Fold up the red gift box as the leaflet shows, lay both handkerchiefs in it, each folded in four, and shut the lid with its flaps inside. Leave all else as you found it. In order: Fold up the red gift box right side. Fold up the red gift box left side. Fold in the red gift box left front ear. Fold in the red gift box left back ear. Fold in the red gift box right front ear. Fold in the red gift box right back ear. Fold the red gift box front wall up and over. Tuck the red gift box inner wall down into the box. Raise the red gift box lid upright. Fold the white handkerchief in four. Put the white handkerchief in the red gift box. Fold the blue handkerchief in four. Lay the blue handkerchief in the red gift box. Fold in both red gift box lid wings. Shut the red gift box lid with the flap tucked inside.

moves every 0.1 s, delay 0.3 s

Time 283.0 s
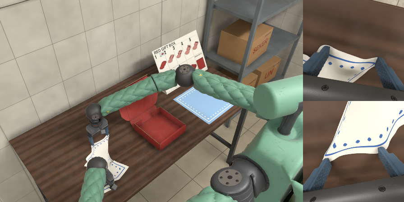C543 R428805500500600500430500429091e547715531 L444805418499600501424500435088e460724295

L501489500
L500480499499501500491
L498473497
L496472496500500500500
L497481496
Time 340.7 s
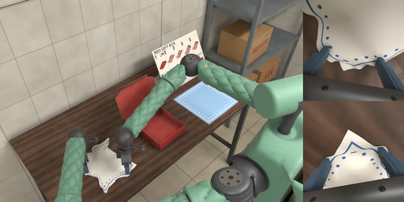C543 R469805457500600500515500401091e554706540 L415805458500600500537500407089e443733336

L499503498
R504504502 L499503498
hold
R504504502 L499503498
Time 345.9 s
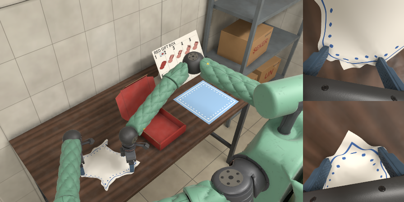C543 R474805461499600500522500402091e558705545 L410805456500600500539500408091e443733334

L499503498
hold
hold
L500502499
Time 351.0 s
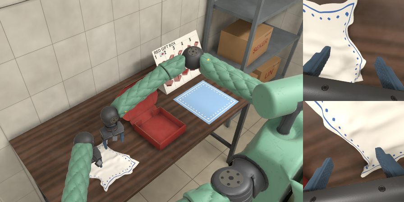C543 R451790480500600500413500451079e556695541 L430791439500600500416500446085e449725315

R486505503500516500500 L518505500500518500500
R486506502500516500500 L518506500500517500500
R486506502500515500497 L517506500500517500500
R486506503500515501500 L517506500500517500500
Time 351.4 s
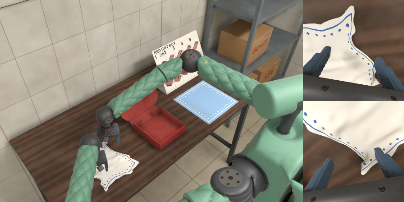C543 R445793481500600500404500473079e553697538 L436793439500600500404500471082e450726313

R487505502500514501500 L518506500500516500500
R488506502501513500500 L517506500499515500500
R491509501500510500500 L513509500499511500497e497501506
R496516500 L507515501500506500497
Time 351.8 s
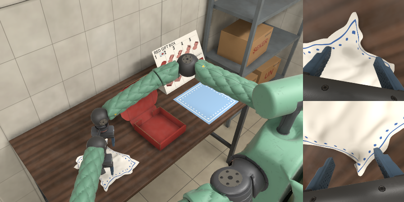C543 R439796482500600500400500495076e549701534 L443796439500600500400500494082e450727313

R500518501500502501500 L502517500500501500497
R501515500 L502514500
R502509500 L502508500
R502505500 L501505500
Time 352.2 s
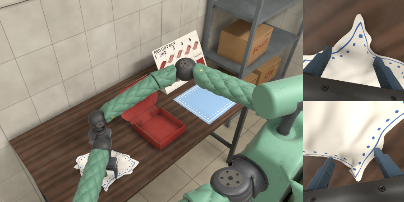C543 R435802483500600499400500507076e547705530 L447802439500600500400500508079e450727314

R502504500 L501503499
R502504500500499500497
R501504500500499500490 L501503499500500500503
R501504500500500500505 L501503499500500500503
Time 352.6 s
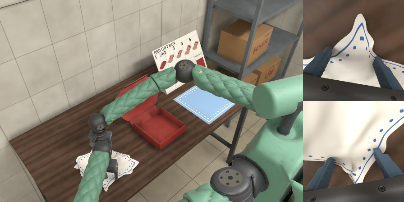C543 R435805483500600500400500507076e546707530 L447805439500600500400500507079e450729315

R502504500500500500509 L501503499500500500503
hold
R502504501 L501503499499499500500
hold
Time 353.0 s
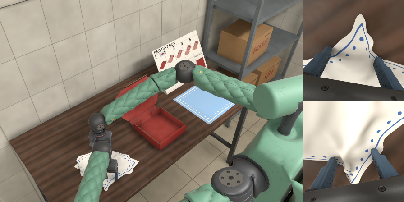C543 R435805483500600500400500507066e546708529 L447805439500600500400500507082e450729314

L501503498
R501504501500499500500
hold
R502504501 L501503498500499500500
hold
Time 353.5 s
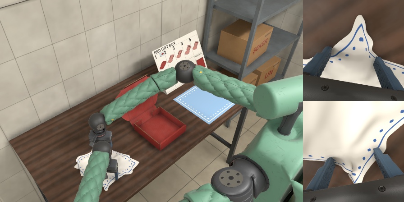C543 R435805483500600500400500507076e546708530 L447805439500600500400500507082e450729315

hold
R502504501501499500503
hold
L501503498
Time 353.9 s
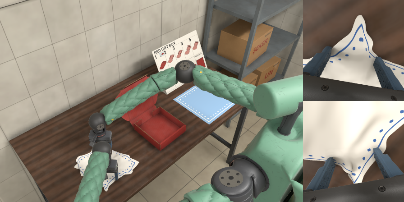C543 R435805483500600499400500506075e546708530 L447805438500600501400500506082e450729314

R502504501 L501503498499499500500
R502504502 L501503498499499500503
L501503498499499500503
L501503498499500500503
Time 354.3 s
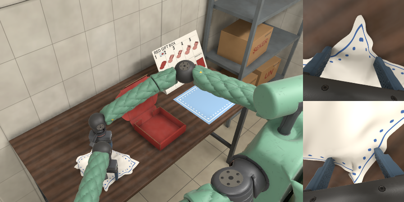C543 R435805483500600500400500505078e546708529 L447805438500600500400500506082e450729314

hold
R502504502500499500500 L501503499500499500500
hold
hold
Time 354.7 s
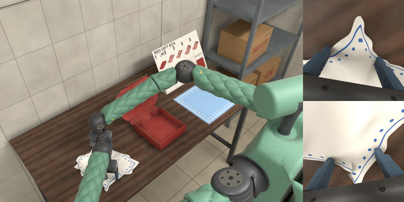C543 R435805483500600500400500505078e546708530 L447805438500600500400500505085e450729314

hold
L501503498
hold
R502504502
L502503499499499500500
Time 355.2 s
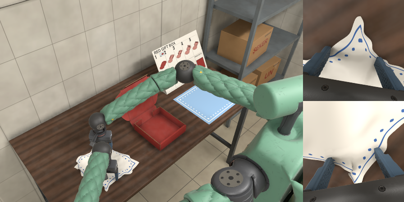C543 R435805483500600499400500505078e546708530 L447805438500600500400500505085e450729314

R502504502501499500503
hold
R502504502
hold
hold
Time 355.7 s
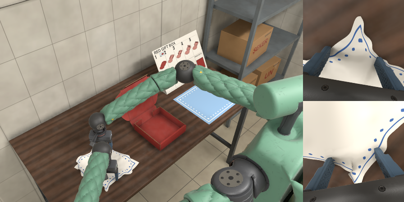C543 R435805483500600500400500504078e546708530 L447805438500600500400500504085e450729314

hold
hold
L501503498
R502504502 L501503498500499500503
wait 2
R502504502500499500500
L502503499
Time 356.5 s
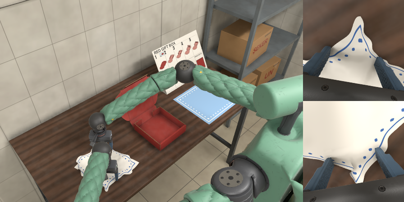C543 R435805484500600500400500504081e546708530 L447805438500600500400500504085e450729313

L502503499499499500500
R502504502
L502503498
hold
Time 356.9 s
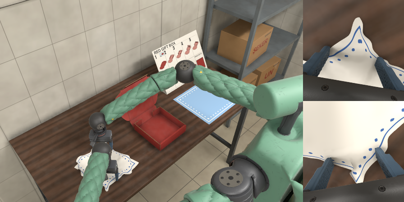C543 R435805484500600499400500503081e546708530 L446805438500600501400500503088e450729313

R502504503
hold
R502504503501499500500
R502504502501499500503 L501503498499499500500
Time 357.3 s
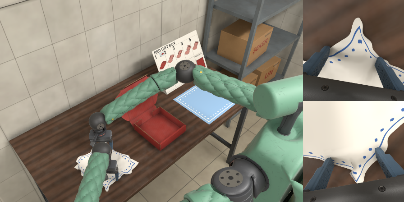C543 R435805484500600499400500503081e546708530 L447805437500600500400500503088e450729313

hold
hold
R502504502
L502503498500499500503
R502504502500499500500
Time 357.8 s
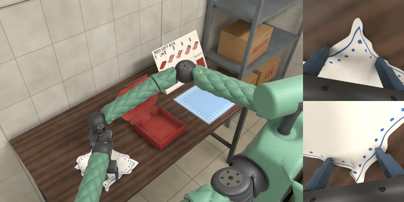C543 R435805484500600500400500502083e546708530 L447805437500600500400500502088e450729313

hold
hold
R501504502
hold
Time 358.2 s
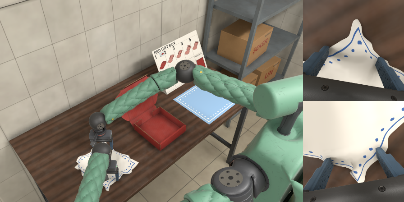C543 R435805484500600500400500502083e546708530 L447805437500600501400500501091e451728313

R502504502 L501503498
L501503498499499500500
R502504503
hold
R502504503501499500500
hold
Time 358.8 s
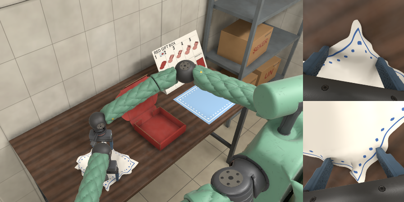C543 R435805484500600499400500502084e546708530 L447805437500600500400500501091e451728312

R502504502500499500503
L501503498
L501503498499499500500
R502504502
L502503498500499500503
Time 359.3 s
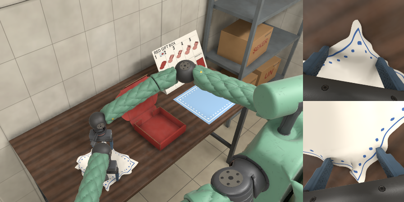C543 R435805485500600500400500501085e547708531 L447805437500600500400500501091e451728313

hold
hold
R501504503501499500500 L501503499499499500500
hold
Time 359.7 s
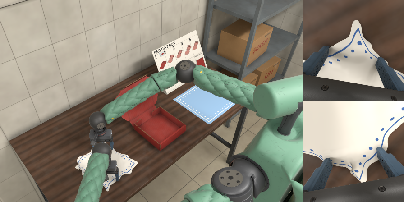C543 R435805485500600499400500500086e547709531 L447805437500600500400500500092e451728312

L501503498
hold
hold
R502504503500500500503
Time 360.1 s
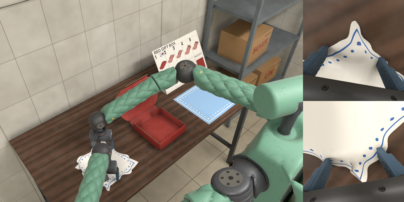C543 R435805485500600500400500500087e547708531 L447805436500600500400500499094e451728312

R502504503500499500503
L501503498499499500500
R502504502501500500497
R502504502501500500500 L501503498499499500503
hold
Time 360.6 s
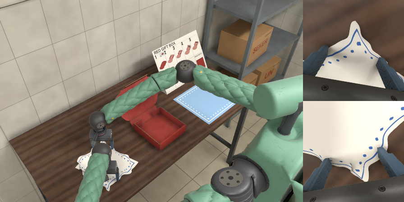C543 R435805485500600499400500499089e547709531 L447805436500600500400500499094e451728312

hold
R502504502500499500503e496505494
Re496505494 L502503498
L502503498500499500500
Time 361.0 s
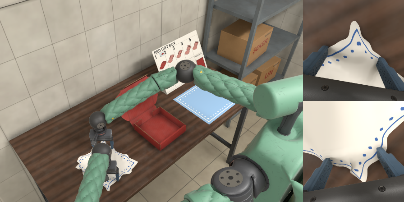C543 R435805485500600500400500499087e547708531 L447805436500600500400500498096e451728312

hold
L501503498
R502504502
hold
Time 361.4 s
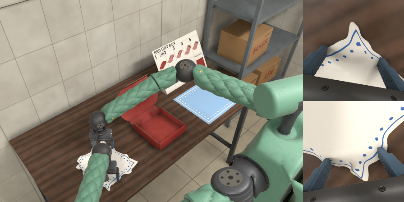C543 R435805485500600500400500498089e547707530 L447805436500600500400500498096e451728312

L501503498499499500500
hold
R502504502501499500503
hold
L501503497
R501504502
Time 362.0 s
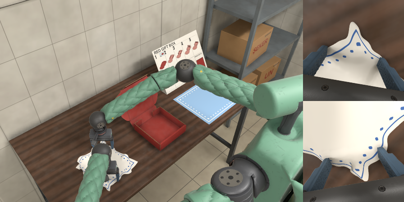C543 R435805486500600499400500498089e547707531 L447805436500600500400500497096e451728312

L502503498499499500503
R502504502 L502503498499499500503
R502504503500499500500 L501503498499499500503
hold
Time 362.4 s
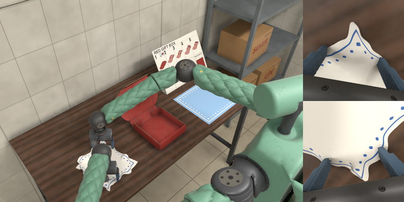C543 R435805486500600500400500498092e547707530 L447805436500600500400500497097e451728311

hold
L501503498
hold
hold
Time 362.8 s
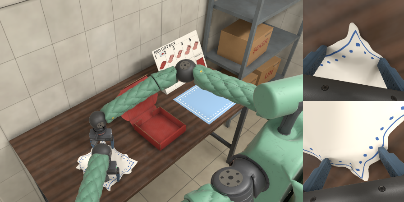C543 R435805486500600499400500497092e547708531 L447805435500600500400500496099e451728311

R502502501 L500501499500499500497
R502500501501500500497 L500499500
R502497500 L500497501
R502495499500501500490 L499494501499500500496
R502490499500506500496 L498486502
R502485500500511501500 L497479502
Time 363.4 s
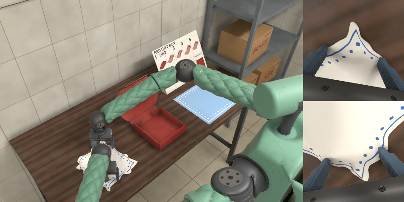C543 R435805486500600500400500497092e547707531 L446805435500600500400500495096e451728311

R503484501500515501500 L495478503
R503487501500516500491 L493481504500500501493
R501492501500516500500 L490487506
R501496502500517500485 L487490507500499500495
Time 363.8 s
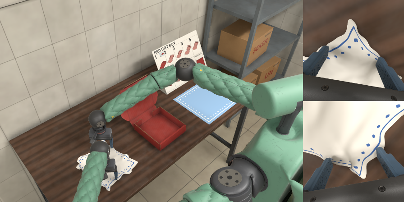C543 R435802486500600500400500505085e547705531 L445801436500600499400500495092e451727312

R501499503500518500500 L483491509
R502499503500518500494 L481491511500499500495
R502499504500518500500 L479493512500498500500
R501498505500518500495 L478494512500498500494
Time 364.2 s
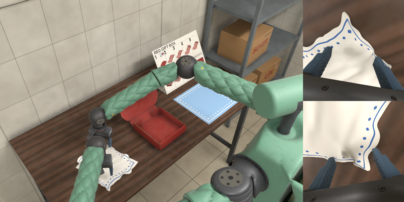C543 R435799486500600500404500528070e548702531 L440795438500600499400500495080e450726313

R500498505500519500500 L476494513e492500520
R500498505500519500494 L476495513500499501495
R501498506500518501500 L477496512500498501500
R501498506500518501495 L478497513500498501494
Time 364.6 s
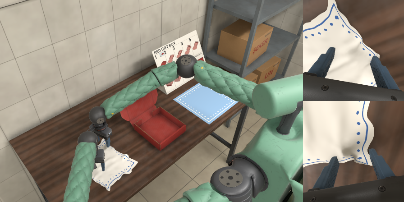C543 R435799488500600500415500552059e548701531 L431793443500600499400500492069e448727318

R500498507500518500500 L479499512
R500499507500517500495 L481502511500498500495
R500499507500517500500 L482504510
R500498507500516500495e494505492 L483505510500498501495
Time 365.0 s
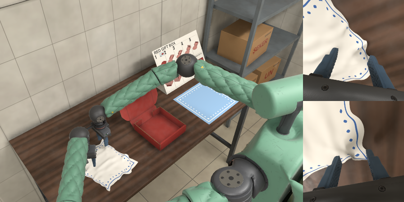C543 R435799491500600500432500573048e548700532 L421791448500600499400500490058e445726325

R500498508500515500500 L484506510
R500498507500514500500 L486507509
R501499505500509500500 L492504506501499500500
L497500503
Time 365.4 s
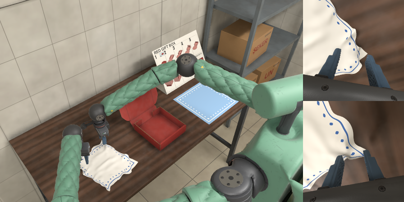C543 R434799494500600500451500587038e548699531 L413793453500600499401500488048e444728330

hold
hold
L502498500
hold
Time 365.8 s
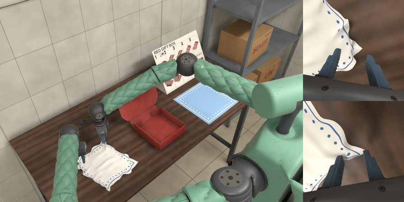C543 R434799496500600500464500593038e548698531 L408796455500600500401500487048e443729334

R501499499 L502499501500498500497
R502500498500501500500 L502500501500494500500
R503502497500503500500 L503501501500491500500
R503503498500504500500 L503503501500489500500
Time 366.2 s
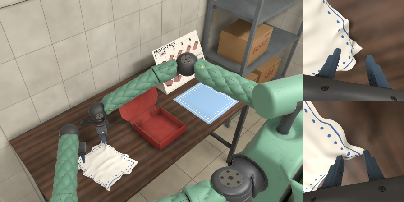C543 R434799496500600500463500593038e548698531 L409796455500600500401500486048e443729333

R503504498500503501500 L503506502500488500495
R502505499500503501500 L502509501500488500500e498504509
R502506499 L502512501500489501500
R501507500500502500500 L502514500500491501500
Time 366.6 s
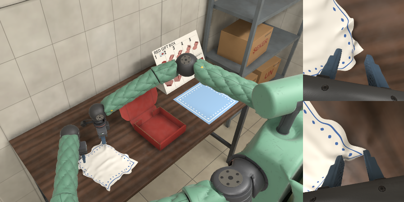C543 R434800495500600500467500594038e548699531 L409797456500600500404500474040e443730334

R501506500 L502513500500494500500
R502504500 L501508499
R502501500 L501502500500499500497
L501499500
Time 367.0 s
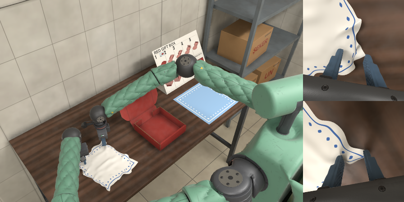C543 R434804494500600500470500595038e548700531 L410803456500600500408500460040e443731335

R502499500 L501499500
hold
R501499500
hold
